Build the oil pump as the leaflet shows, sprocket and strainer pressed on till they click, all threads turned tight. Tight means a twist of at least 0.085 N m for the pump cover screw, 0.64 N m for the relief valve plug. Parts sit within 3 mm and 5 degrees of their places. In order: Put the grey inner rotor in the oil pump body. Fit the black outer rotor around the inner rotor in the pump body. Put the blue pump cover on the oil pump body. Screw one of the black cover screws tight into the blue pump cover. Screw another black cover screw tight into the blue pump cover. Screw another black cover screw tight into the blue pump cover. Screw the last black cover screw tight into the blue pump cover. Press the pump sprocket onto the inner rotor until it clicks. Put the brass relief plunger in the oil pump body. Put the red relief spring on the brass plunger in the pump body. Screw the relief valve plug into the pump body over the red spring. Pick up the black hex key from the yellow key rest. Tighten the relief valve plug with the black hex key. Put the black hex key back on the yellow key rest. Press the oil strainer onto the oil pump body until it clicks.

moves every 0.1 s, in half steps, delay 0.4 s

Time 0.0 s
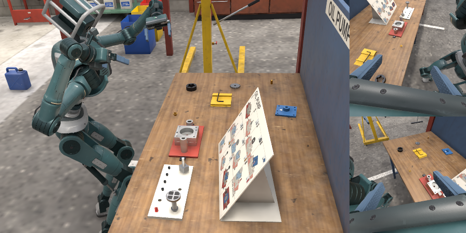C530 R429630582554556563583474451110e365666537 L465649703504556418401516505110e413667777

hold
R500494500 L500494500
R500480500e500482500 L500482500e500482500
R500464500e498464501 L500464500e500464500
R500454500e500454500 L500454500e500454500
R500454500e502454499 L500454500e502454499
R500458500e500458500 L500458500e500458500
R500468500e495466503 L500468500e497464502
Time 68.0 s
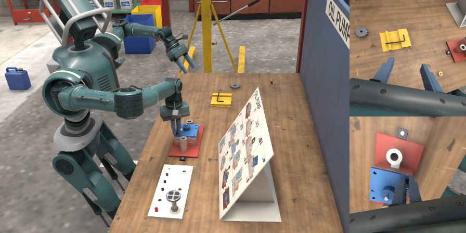C530 R483704565500600501402500482008e451631499 L502680668553577463443500418060e413641732

R500500500500492500510
R500500500500450500506
R500500500500406500500
R500500500500386500500
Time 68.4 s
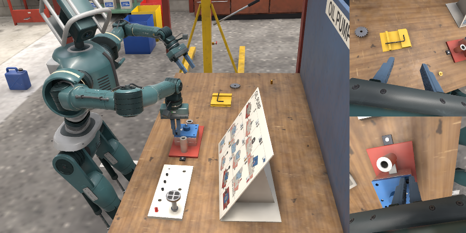C530 R483704565500600501401500512008e451630499 L502680668553577463443500418060e413642732

R502500499500384500500
R502500499500382500500
R500500500500382500500
R500500500502384499500e499500498
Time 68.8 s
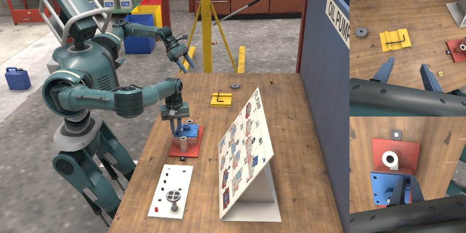C530 R483704565500600501403500475014e451631499 L502680668553577463443500418060e413642732

R500500500502384499500
R500500500500382500500
R500502500500384500500
R500500500500384500500
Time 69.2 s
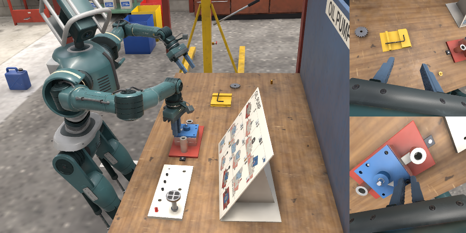C530 R483704565500600500458500409014e451633499 L502680668553577463443500418060e413642732

R499500498500384500500
R500500500500382500500e500498500
R500500500500384500500
R500500500500382500500
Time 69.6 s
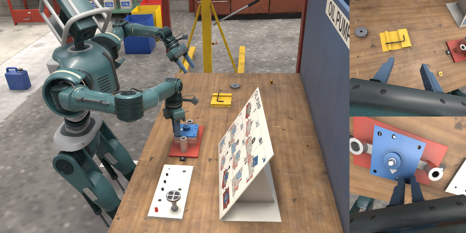C530 R483704565500600501544501410014e451634498 L502680668553577463443500418060e413641732

R500500500500382500500
R500500500500384500500
R500500500500384500500
R500500500500386500500e499498498
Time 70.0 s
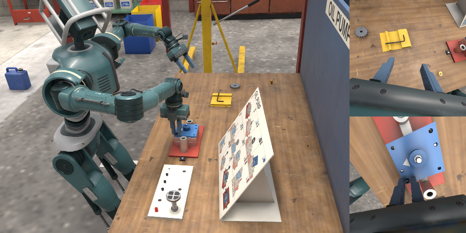C530 R483704565500600501597500477014e451634498 L502680668553577463443500418060e413641732

R500500500500382500500
R498500501500380500500
R500500500500384500500
R500500500500382500500
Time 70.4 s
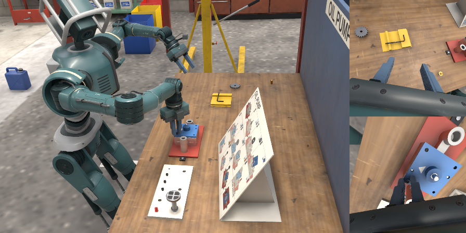C530 R483704565500600501579499561014e451636498 L502680668553577463443500418060e413641732

R500500500500400500486
R500500500500484500500e500496500
R500500500498570501500
R502500499498610501500
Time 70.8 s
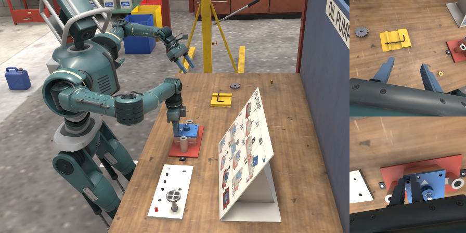C530 R483704565500600501502499600014e451636497 L502680668553577463443500418060e413641732

R502500499500616500500e499496498
R502500499500616500500
R502500499500616500500
R502500499499618498500e499494498
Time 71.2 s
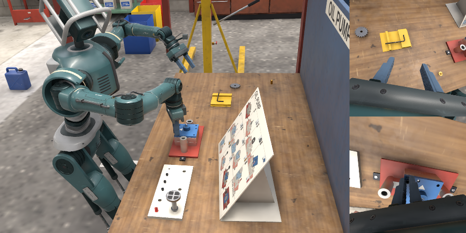C530 R483704565500600501486499599009e451636498 L502680668553577463443500418060e413641732

R502500499499616498500
R502500499500618500500e499494498
R502500499500618500500
R500500497500618500500
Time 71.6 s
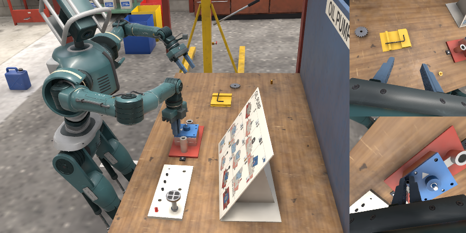C530 R483704565500600501568499573008e451636498 L502680668553577463443500418060e413641732

R500500497500616500500e501492504
R500500497498616501500
R499500498498616501500
R499500498498618501500
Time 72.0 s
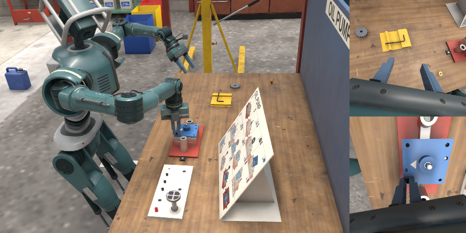C530 R483704565500600501600500493008e451635498 L502680668553577463443500418060e413641732

R499500498500616500500e501492504
R499500498500618500500
R499500498498616501500
R499500498498618501500
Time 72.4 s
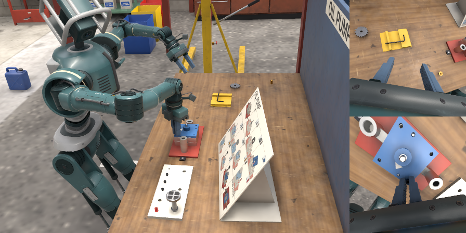C530 R483704565500600501557501418008e451634498 L502680668553577463443500418060e413641732

R500500500500616500500
R500500500500616500500e502488506
R500500500500616500500
R500500500500616500500
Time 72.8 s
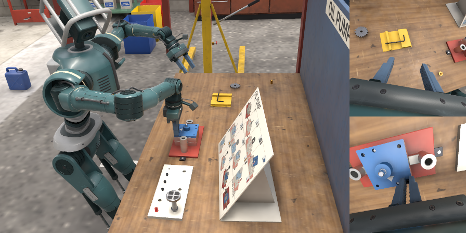C530 R483704565500600501472501404008e451633498 L502680668553577463443500418060e413642732

R500500500500610500500
R500500500500568500500
R500498500500524500500
hold
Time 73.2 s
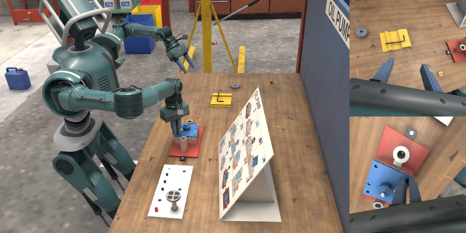C530 R483704565500600501408501461008e451631499 L502680668553577463443500418060e413642732

hold
hold
hold
R502498499
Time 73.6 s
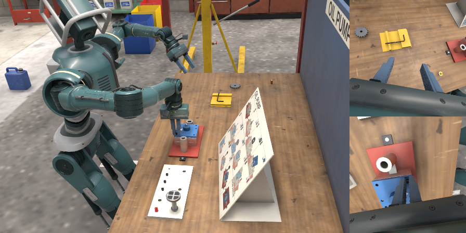C530 R483704565501600501401500512008e451631499 L502680668553577463443500418060e413642732

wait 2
R502496499500454500510
R502496499500410500506
R502498499500396500500e500498500
R500502500500392500500
R498500501500392500500
R500500500500392500500
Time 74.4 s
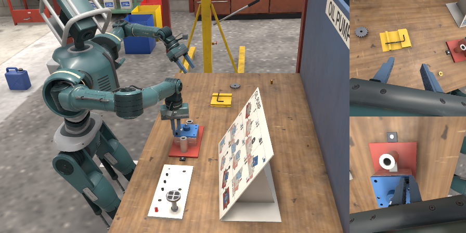C530 R483704565501600501401501488014e451631499 L502680668553577463443500418060e413642732

R500500500500392500500
R500500500500394500500
R500500500500392500500
R500500500500392500500e500500500
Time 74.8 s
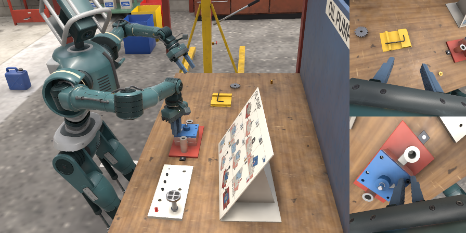C530 R483704565500600501441501419014e451632498 L502680668553577463443500418060e413641732

R500500500500390500500
R500500500500392500500
R500500500500392500500
R500500500500392500500
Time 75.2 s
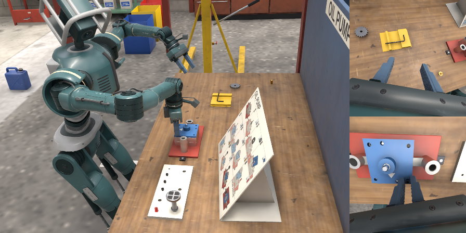C530 R483704565500600501518501402014e451634498 L502680668553577463443500418060e413641732

R498500501500392500500e500498500
R500500500502392499500
R500500500502390499500
R500502500500392500500
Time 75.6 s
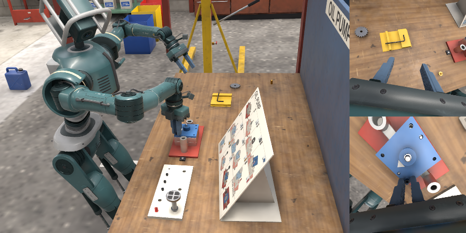C530 R483704565500600500584500446014e451635498 L502680668553577463443500418060e413642732

R500500500500392500500
R500500500500392500500
R500500500500394500500e500498500
R500500500498392501500
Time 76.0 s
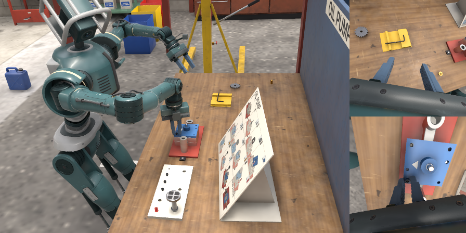C530 R483704565500600501597499526014e451635498 L502680668553577463443500418060e413642732

R500500500500392500500
R500500500500392500500
R500500500500392500500
R498500501500408500486
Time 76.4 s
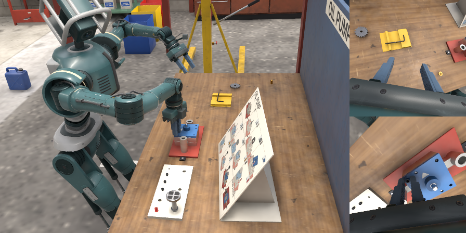C530 R483704565500600501547499588014e451636497 L502680668553577463443500418060e413641732

R500500500500488500500e500496500
R502500499500572500500
R502500499500610500500
R502500499500618500500e500496500
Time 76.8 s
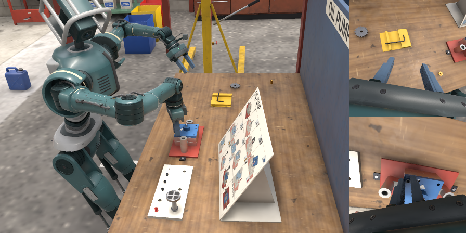C530 R483704565500600501469499595014e451637497 L502680668553577463443500418060e413641732

R502500499500616500500
R502500499500618500500
R502500499500616500500e501490504
R502500499500618500500
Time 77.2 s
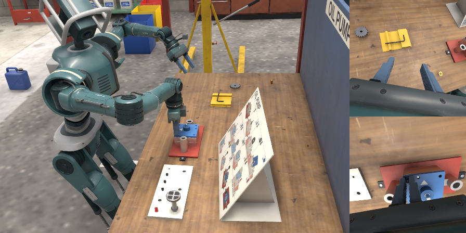C530 R483704565500600501519499598008e451637497 L502680668553577463443500418060e413641732

R502500499497616500500
R502500499499616498500
R502500499500618500500
R502500499500616500500
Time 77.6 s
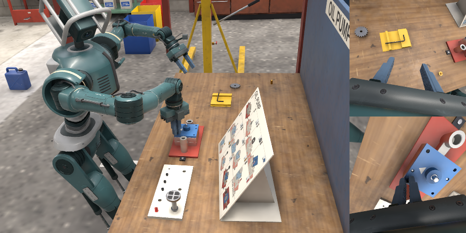C530 R483704565500600501588500547008e451635498 L502680668553577464443500418060e413641732

R502500499500618500500e500492500
R503500500499616498500
R502500499499618498500
R502500499500616500500e500490503
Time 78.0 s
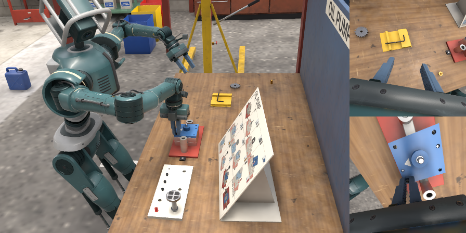C530 R483704565500600501592501461008e451635498 L502680668553577463443500418060e413642732

R502500499500616500500
R502500499500616500500
R502500499500616500500
R502500499500616500500
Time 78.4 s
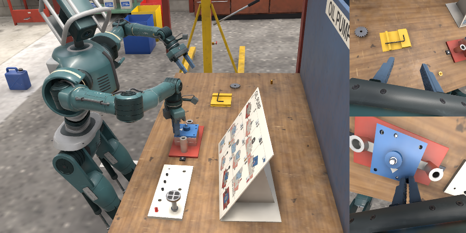C530 R483704565500600501527501404008e451634498 L502680668553577463443500418060e413641732

R502500499497616500500
R502500499498616501500e502486506
R502498499500618500500
R502498499500610500500
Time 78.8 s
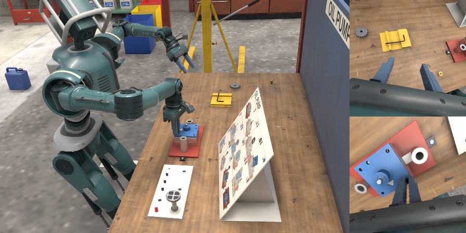C530 R483704565500600501443501418008e451633498 L502680668553577463443500418060e413641732

R502498499500566500500
R502498499500524500500
hold
hold
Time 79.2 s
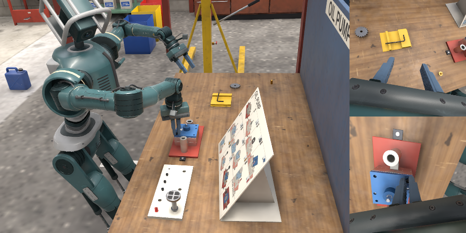C530 R483704565500600501400500492007e451631499 L502680668553577463443500418060e413641732

R502498499499454498510
R502498499499408498507
R500500500500390500500
R500502500500392500500
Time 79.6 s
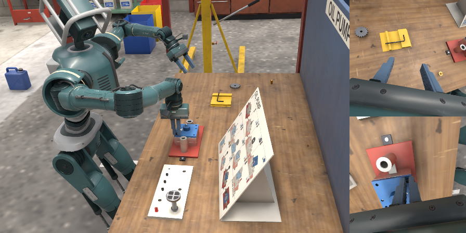C530 R483704565500600501401500513007e451631499 L502680668553577463443500418060e413641732

R500500500500392500500
R499500498500392500500e500500500
R500500500500392500500
R500500500500394500500
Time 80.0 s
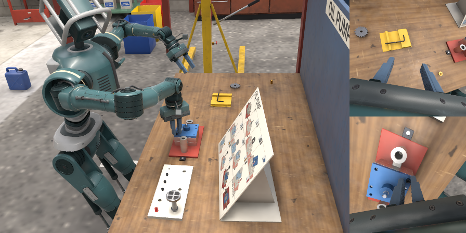C530 R483704565500600501414501450014e451632499 L502680668553577463443500418060e413641732

R500500500500394500500
R500500500500392500500
R500500500500390500500
R500500500500394500500
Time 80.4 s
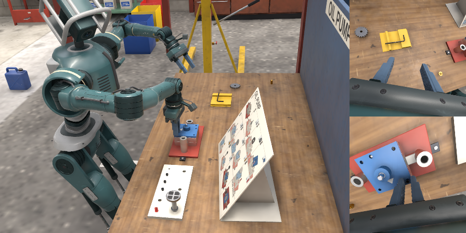C530 R483704565500600501478501402014e451633498 L502680668553577463443500418060e413641732

R500500500500394500500e499498498
R500500500500392500500
R498500501500392500500
R498500501500392500500
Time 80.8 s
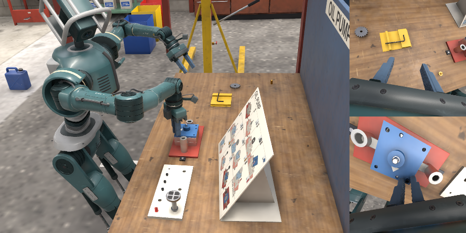C530 R483704565500600501556501417014e451634498 L502680668553577463443500418060e413641732

R500500500500392500500
R502500499500394500500
R502500499500392500500e499498498
R500500500500392500500
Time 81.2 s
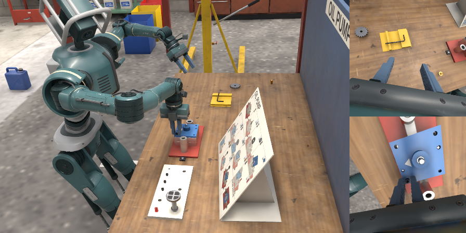C530 R483704565500600501599500485014e451635498 L502680668553577463443500418060e413641732

R498500501500394500500
R500500500500392500500
R500500500500392500500
R500500500500394500500
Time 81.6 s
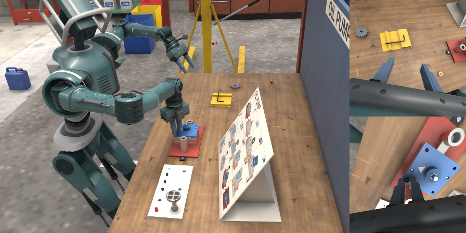C530 R483704565500600501578499562014e451636498 L502680668553577463443500418060e413641732

R500500500500392500500e500500500
R500500500500406500486
R500500500500486500500
R500500500498568501500
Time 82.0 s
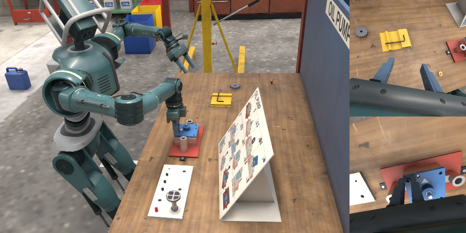C530 R483704565501600501508499600014e451637497 L502680668553577463443500418060e413641732

R502500499498606501500e501494502
R502500499500612500500
R502500499500610500500
R502500499500610500500e499496498
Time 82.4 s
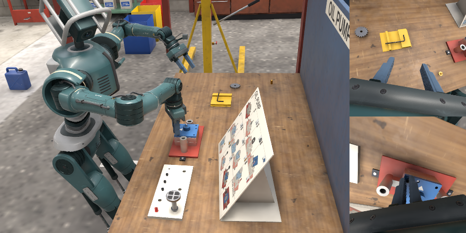C530 R483704565500600501474499597008e451637497 L502680668553577463443500418060e413641732

R502500499499612498500
R502500499499610498500
R502500499500612500500e501492504
R502500499500612500500
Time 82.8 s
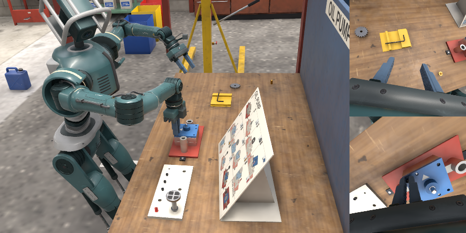C530 R483704565500600501555499584007e451636498 L502680668553577463443500418060e413641732

R502500499500610500500
R502500499500610500500
R502500499500612500500
R502500499500610500500e500492500
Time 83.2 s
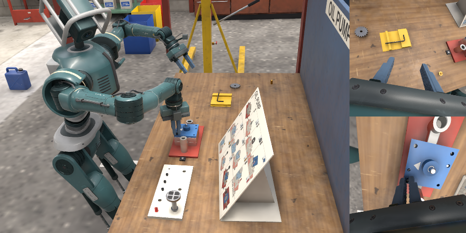C530 R483704565500600501599500514007e451635498 L502680668553577464443500418060e413642732

R502500499500612500500
R502500499497612500500
R502500499498612501500
R502500499500610500500e501488504
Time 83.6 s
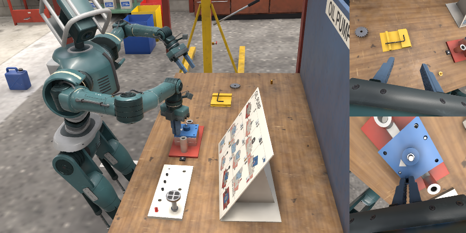C530 R483704565500600501576501435007e451635498 L502680668553577463443500418060e413642732

R502500499499612498500
R502500499499610498500
R502500499500612500500
R502500499500614500500
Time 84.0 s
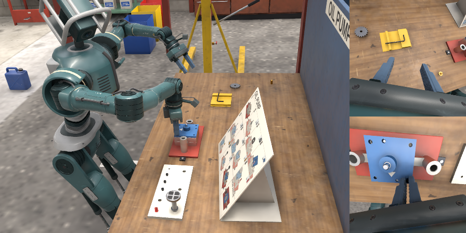C530 R483704565500600501501501400007e451634498 L502680668553577463443500418060e413641732

R500500500500612500500
R498500501500606500500e501488504
R501500502500564500500
R501500502500522500500
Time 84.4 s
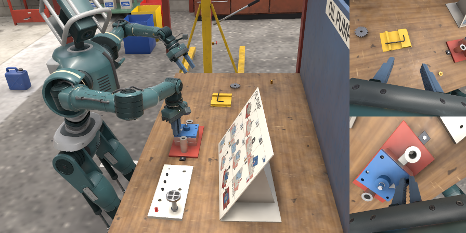C530 R483704565500600501427501432009e451632498 L502680668553577463443500418060e413641732

hold
hold
R501500502500502500513
hold
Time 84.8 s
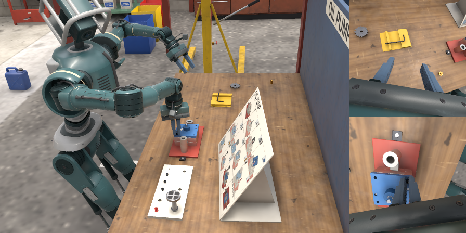C530 R483704565500600500401500486008e451631499 L502680668553577463443500418060e413641732

hold
hold
R499492498500494500500
R498478494500484500500
R497476485500464500500
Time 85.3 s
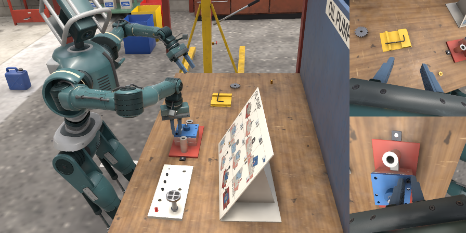C530 R483704565500600500401500487020e451631499 L502680668553577463443500418060e413641732

R495486472501438502500
R494494463501418502503
R492500461500410500500
R492504461500408500500
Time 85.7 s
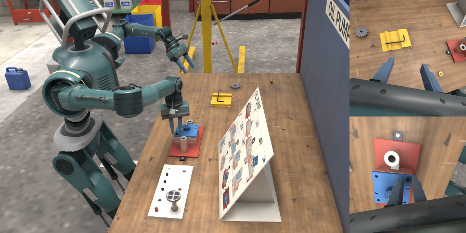C530 R483702565500600500402500481021e450630499 L502680668553577463443500418060e413641732

R491504460500406500500
R491504460500404500500
R491504460500404500500e473504472
R491506460500406500503e472502473
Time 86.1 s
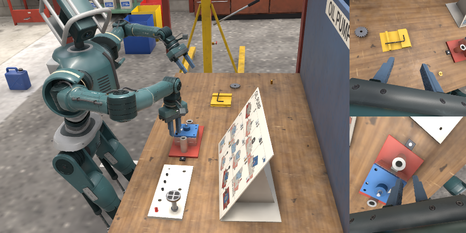C530 R482700558500600501427500432024e446630492 L502680668553577463443500418060e413641732

R491506460500406500500e474506477
R492504461501406502500e474508477
R492504461501406502500e471504476
R491506460500404500500
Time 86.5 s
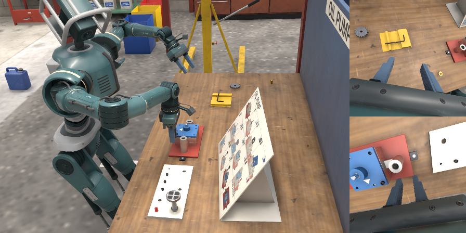C530 R480701549500600500490500400024e440632486 L502680668553577463443500418060e413641732

R491504460500404500500
R493504459500404500503
R491506460500406500500
R491506460500404500500e470504482
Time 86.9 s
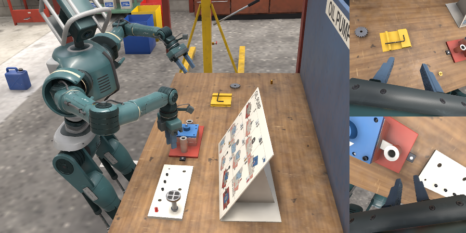C530 R478702540500600501558501418027e434634480 L502680668553577463443500418060e413641732

R492504461500406500500e472502485
R492506461501404502500e469500483
R491506462501406502500
R492506461500410500500
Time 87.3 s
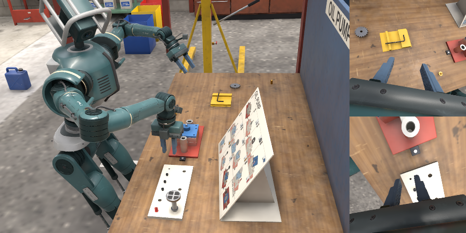C530 R476703531500600500597500478030e426636475 L502680668553577463443500418060e413642732

R492508464500414500500
R495512472500432500503
R497516482500458500500
R499516491500480500500
